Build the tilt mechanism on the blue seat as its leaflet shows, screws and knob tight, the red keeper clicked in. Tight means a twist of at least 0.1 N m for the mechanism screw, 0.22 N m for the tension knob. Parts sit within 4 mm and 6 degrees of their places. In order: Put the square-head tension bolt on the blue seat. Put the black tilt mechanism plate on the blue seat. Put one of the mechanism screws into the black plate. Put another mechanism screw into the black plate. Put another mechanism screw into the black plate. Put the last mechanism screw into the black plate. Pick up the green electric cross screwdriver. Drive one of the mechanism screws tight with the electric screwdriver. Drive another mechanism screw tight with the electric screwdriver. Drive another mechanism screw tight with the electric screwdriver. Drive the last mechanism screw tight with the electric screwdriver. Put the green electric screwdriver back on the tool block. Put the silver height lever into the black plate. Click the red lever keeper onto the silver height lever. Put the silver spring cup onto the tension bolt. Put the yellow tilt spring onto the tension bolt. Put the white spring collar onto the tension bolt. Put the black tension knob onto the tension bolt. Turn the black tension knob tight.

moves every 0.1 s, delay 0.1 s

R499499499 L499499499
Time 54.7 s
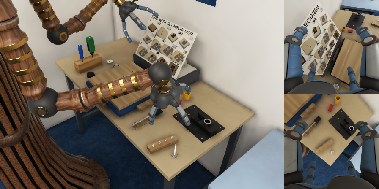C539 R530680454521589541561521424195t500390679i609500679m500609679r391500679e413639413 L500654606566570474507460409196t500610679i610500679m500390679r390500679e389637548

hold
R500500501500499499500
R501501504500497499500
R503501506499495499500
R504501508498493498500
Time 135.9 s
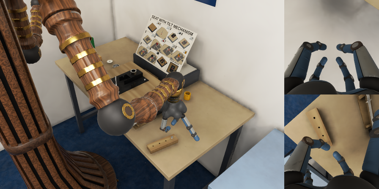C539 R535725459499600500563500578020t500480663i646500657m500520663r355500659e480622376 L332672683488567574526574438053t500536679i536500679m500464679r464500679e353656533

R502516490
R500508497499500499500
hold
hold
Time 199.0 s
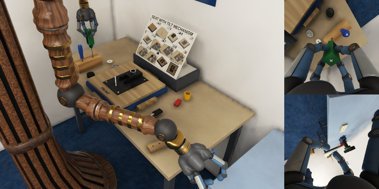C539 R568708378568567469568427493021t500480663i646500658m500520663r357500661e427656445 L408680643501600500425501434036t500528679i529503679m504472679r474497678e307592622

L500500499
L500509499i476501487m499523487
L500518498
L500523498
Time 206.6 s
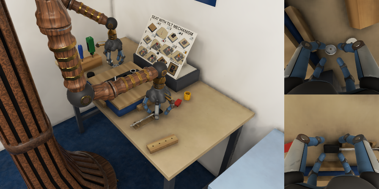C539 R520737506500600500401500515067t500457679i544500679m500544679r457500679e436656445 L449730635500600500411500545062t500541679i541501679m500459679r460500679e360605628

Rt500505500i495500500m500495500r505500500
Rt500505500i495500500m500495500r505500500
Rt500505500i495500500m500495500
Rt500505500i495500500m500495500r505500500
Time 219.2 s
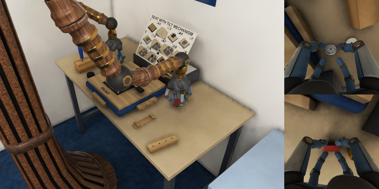C539 R551736528500600500598500517043t500469678i530499678m499531678r469500678e475645458 L449730635500600500411500545062t500541679i541501679m500459679r460500679e360605628

R499497499
R497488500500498500500
R493478502500495500500
R482471508500490500500
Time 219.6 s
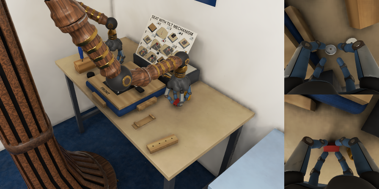C539 R550733528500600500598500519043t500469678i530499678m499531678r469500678e474646457 L449730636500600500411500545062t500541679i541501679m500459679r460500679e360605628

R469470514500485500500
R462469518500482500500
R460469519500481500500
R462469519500480500500
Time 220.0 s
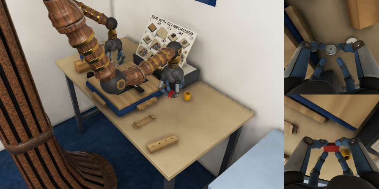C539 R537719535501600501591499541043t500469678i530499678m499531678r469500678e466649455 L449730635500600500411500545062t500541679i541501679m500459679r460500679e360605628

R461470519499479501500
R459473519499478501500i496502499m502496498
R456479521500478501500
R454488522500478501500
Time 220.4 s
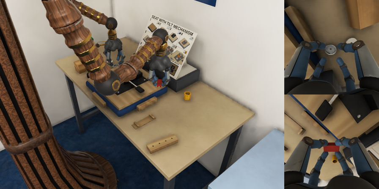C539 R519707543501600500573499568043t500469678i531500678m500531678r469500678e461650456 L449730636500600500411500545062t500541679i541501679m500459679r460500679e360605628

R453495523500478500500
R452499523500478500500
R452500523500479501500
R453500522500480501500e502498508
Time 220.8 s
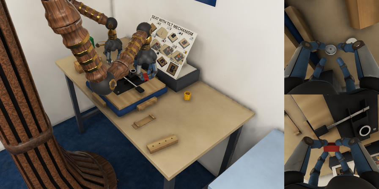C539 R498705554501600500547499588043t500469678i531500678m500531678r469500678e457651459 L449730636500600500411500545062t500541679i541501679m500459679r460500679e360605628

R454500522500481501500
R454500522500482501500r504498498
R457500520501484500500
R470506513501488500500
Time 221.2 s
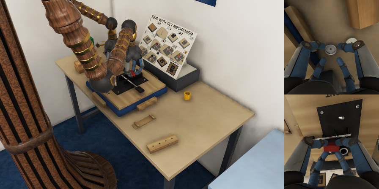C539 R478705564501600499520500598043t500469678i531500679m500531678r469500678e457650463 L449730636500600500411500545062t500541679i541501679m500459679r460500679e360605628

R484513506500493501500
R494510502
hold
hold
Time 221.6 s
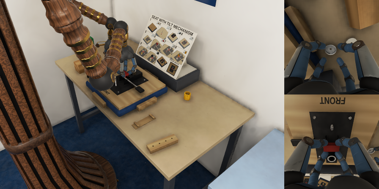C539 R471709567500600499511501599043t500469678i531500679m500531678r469500678e457650464 L449730636500600500411500545062t500541679i541501679m500459679r460500679e360605628

R500499498501500500500
hold
R500500498
R501503499
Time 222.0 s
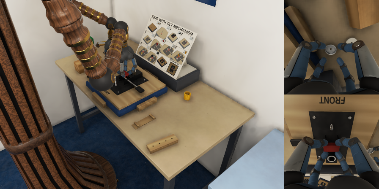C539 R471709567500600500511500599043t500469678i531500679m500531678r469500678e456650464 L449730635500600500411500545062t500541679i541501679m500459679r460500679e360605628

R503507501500501500500
R502508501i495502498m503496499r504498499
R501507499
R500506498
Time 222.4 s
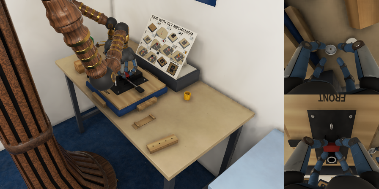C539 R472712568500600500512500599043t500469678i531500679m500531678r469500678e457650464 L449730636500600500411500545062t500541679i541501679m500459679r460500679e360605628

R499505498
R499503499
hold
hold
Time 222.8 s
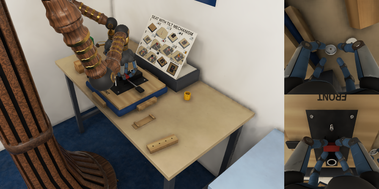C539 R472715568500600500512500599043t500469678i531500679m500531678r469500678e456650464 L449730635500600500411500545062t500541679i541501679m500459679r460500679e360605628

hold
Rt500501500i497501499m501498499r502499499
Rt500499500i499500500m500499500r501500500
Ri501500500m500501500r499500500
Rt500498500i502500500m500502500r498500500
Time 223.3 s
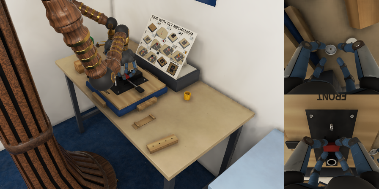C539 R472715568500600500512500599044t500468678i531499679m500532679r468501679e456650464 L449730635500600500411500545062t500541679i541501679m500459679r460500679e360605628

Rt500498500i503501500m501503500r497500500
hold
hold
Ri502500500m500501500
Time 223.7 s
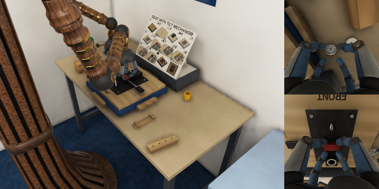C539 R472715568500600500512500599049t500466678i534500679m501534679r466501679e456650464 L449730636500600500411500545062t500541679i541501679m500459679r460500679e360605628

R500497498t500499500r499499500
R500492498m499501500
R500488498
R499487497r499500500
R499491497
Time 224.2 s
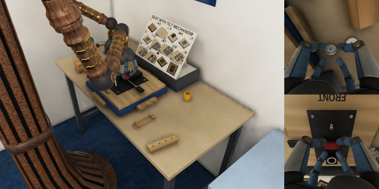C539 R472711567500600500512500599051t500465678i536500679m500535679r465500679e456650464 L449730636500600500411500545062t500541679i541501679m500459679r460500679e360605628

hold
hold
hold
Rt500504501i494500500m500495500r505500500
Rt500510501i489500500m500489500r511500500
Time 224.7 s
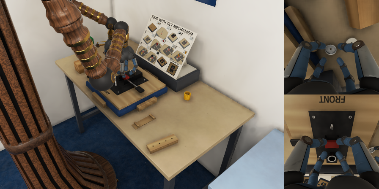C539 R472710567500600500512500599051t500465678i535500679m500535679r464500679e456650464 L449730636500600500411500545062t500541679i541501679m500459679r460500679e360605628

Rt500511500i488500500m500488500r512500500
Rt500513500i487500500m500487500r512500500
Rt500505498i494500497m500494497r506500497
Rt500516491i477500487m500477487r523500487
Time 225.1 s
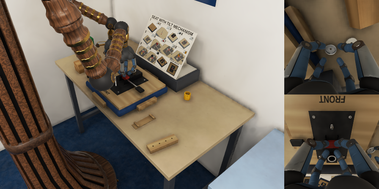C539 R472710567500600500512500599024t500479679i522500679m500522679r477500679e456650464 L449730635500600500411500545062t500541679i541501679m500459679r460500679e360605628

Rt500503500i497500500m500496500r504500500
Rm500502504r498500504
Rm500505505r495500505
Rt500511494i484500491m500484491r516500491
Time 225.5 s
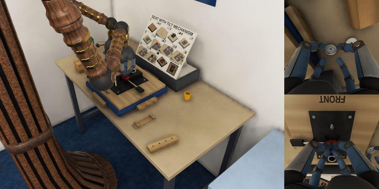C539 R472710567500600500512500599014t500483678i516500678m500516678r483500678e456650464 L449730636500600500411500545062t500541679i541501679m500459679r460500679e360605628

R500501498t500500501i500500501m500500501r500500501
R500505498t500497501m500504502
R499508499t500496502
R499508499
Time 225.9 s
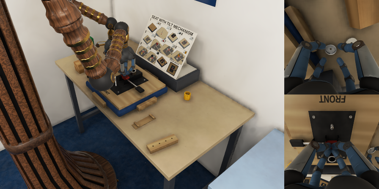C539 R472711567500600500512500599012t500484678i515500678m500515678r484499678e456650464 L449730636500600500411500545062t500541679i541501679m500459679r460500679e360605628

R500508498
R500510498i501501500r499501500
R500514498
R500517498500500501500i502501500
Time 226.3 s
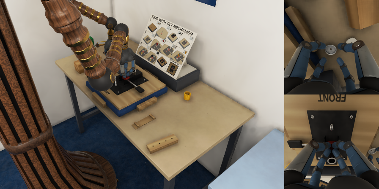C539 R472713567501600500512500599014t500483678i516500678m500517678r483499678e456650464 L449730635500600500411500545062t500541679i541501679m500459679r460500679e361605628

R500518498t500499501
Ri502501501
Rt500501500i497500499m500496499r503501499
Rt500506497i490500495m500489495r510500495
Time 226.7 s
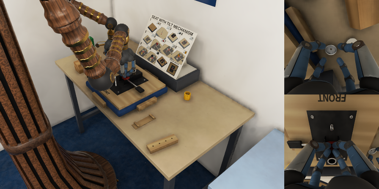C539 R472713567500600500512500599014t500484678i517500678m500517678r483500678e457650464 L449730635500600500411500545062t500541679i541501679m500459679r460500679e361605628

Rt500511494i483500490m500483490r517500490
Rt500510495i485500491m500485491r515500491 L501504499
R500515501t500510495i485501490m500485490r515501490 L502514497
Rt500513493i481501487m500481487r519501487 L502520497
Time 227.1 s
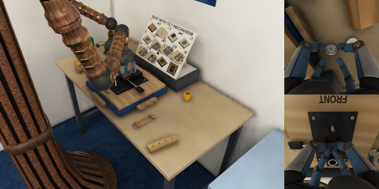C539 R472714566500600499512501599003t500488674i510499674m500510674r490499674e457650464 L450732635500600500411500545062t500541679i541501679m500459679r460500679e362607627

Ri480501486m500480486r520501486 L501518498
Rt500514493i479501486m500479486r521501486 L501512499500501500500
Rt500515492i478501485m500478485r522501485
Lm501497501
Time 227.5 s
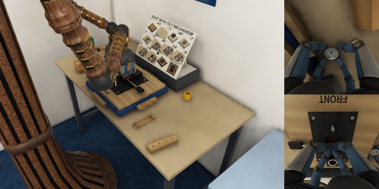C539 R472714566500600499512501599002t500488674i509499674m500510674r491499674e457650465 L450739635500600500411500546059t500541679i541501679m499462678r460500679e364610625

R500514502t500514492i479501485r521501485 Lm501496501
Ri480501486m500479486r520501486 Lm502495501
Rt500513493i481501487m500480487r519501487 Lt500494500i495499500m501503501r505500500
hold
Rm500481487 Lt500494500i495500500m501504500r505500500
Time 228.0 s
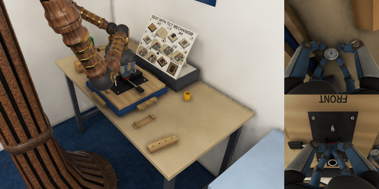C539 R472714566500600499512501599002t500488674i509499674m500510674r491499674e457650465 L450739635500600500411501546053t500536679i538500679m499464679r463500679e364610625

Lt500494500i494500500m501506500r505500500
Lt500494500i495500500m501505500r505500500
Lt500497500i494500500m500502500r502500500
Lt500500499i494500499m500500499r500500499
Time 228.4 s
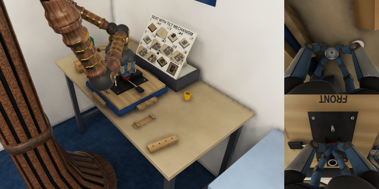C539 R472714566500600499512501599002t500488674i509499674m500510674r491499674e457650465 L450739634500600500411500546046t500532680i532500680m500466680r466500680e364610625

Rt500512493 Lt500496499i498500499m500504499r504500499
Lt500493497i494500497m500509497r509500497
L500500500t500491497i492500496m500512496r512500496
Rt500513493 Li491500496m500512495
Rt500514493i480501486m500479486r520501486
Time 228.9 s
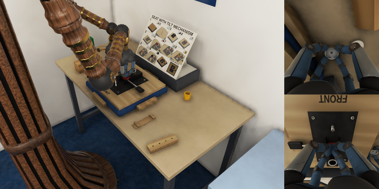C539 R472714566500600499512501599002t500488674i509499674m500510674r491499674e457650464 L450739634500600500411500546044t500531679i531500679m500468679r467500679e364610625

Rt500514492i479501485m500479485r521501485 Lr510501496
hold
Rt500514493i480501486m500480486r520501486
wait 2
Rt500513493 L501501501
Rt500512493i481501487m500481487r519501487
Rt500512494i482501488m500482488r518501488
hold
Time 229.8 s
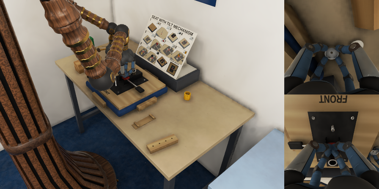C539 R472714566500600499512501599002t500488674i509499674m500510674r491499674e457650465 L450739635500600500411500546044t500531679i531500679m500468679r467500679e365610625

hold
Rt500511494
Ri483501488r517501488
Ri483501489m500483489r517501489e491503499
hold
R500513502t500512494i482501488m500482488r518501488e490502499
R500509501
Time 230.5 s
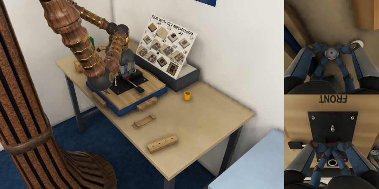C539 R472714566500600499512501599002t500488674i509499674m500510674r491499674e454650465 L450739635500600500411500546044t500531679i531500679m500468679r467500679e365610625

R500504501
R500498501
R500491500t500511494i484501489m500483489r516501489 L500498498
R501482495502501499500t500509495i485501491m500485491r514500491 L499488496500499500500m499511496
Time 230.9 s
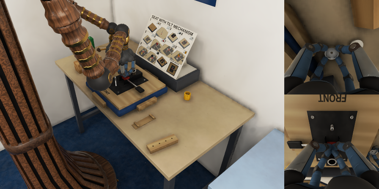C539 R472712567500600500512501599002t500489675i510499674m500510675r491500674e453651465 L450739635500600500411500546044t500531679i531500679m500468679r467500679e364610625

R504479487502503499500t500494504i508501505m500507505r492500505 L499476491500498500500e494489508
R511487471503505499500m500507504 L501466481501497500500e492486510
R518496458504507498500r493500503 L502461471500496500500e492488508
R521501452504508498500i503500501 L503460466500495500500e493490507
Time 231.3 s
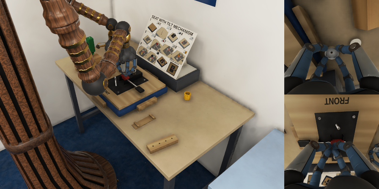C539 R477706557501600504519496598013t500483679i516500679m500516678r484500679e444654455 L451726628500600500409500542044t500531680i531500679m500468679r467500679e359604629

R520502456504508498500 L503464468500496500500e496492505
R512502474 L502480481e500496502
L501494495499499501500
R501501500499501499500
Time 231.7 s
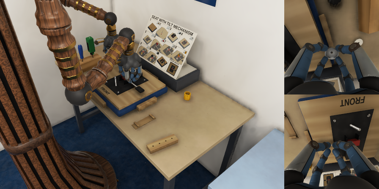C539 R483707545503600508526491596015t500483679i517500679m500517679r483500679e434655448 L451716619500600501408500538044t500531680i531500679m500468679r467500679e357602630

hold
hold
hold
R505499486501502499500 L500494485500499500500
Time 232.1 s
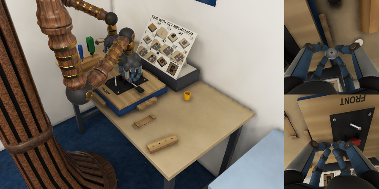C539 R483707546504600508526492596015t500483679i517500679m500517679r483500679e434655448 L452716620500600500408500538044t500531680i531500679m500468679r467500679e358602630

R512499473502505499500 L502491472500497500500
R517500462504507498500 L503488461501496500500
R520501455504508497500 L504486453501495500500
R522501451504510496500 L504485449500494500500
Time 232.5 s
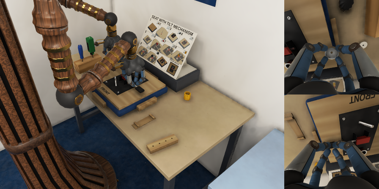C539 R490707531507599512535486593015t500483679i517500679m500517679r483500679e422655441 L453711604500600501405500532044t500531680i531500679m500468679r467500679e358605628

R523501450504511496500 L505484449500493500500e512510493
R522501451503511496500 L505484450500493500500
R522501451503511495500e477495486 L504485449500494500500
R522501451503511494500e482495481 L504485449500494500500
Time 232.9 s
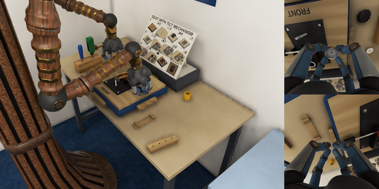C539 R501707510515597516549478585015t500483679i517500679m500517679r483500679e408653435 L455704582500600501403500523044t500531680i531500679m500468679r467500679e363610625

R522501451503511494500e484495482 L505485448500493500500
R522501450502512494500e486496483 L504485449500494500500
R522501451502513493500e487495484 L504487453500495500500
R522501452502513493500e487495487 L503498467499496500500
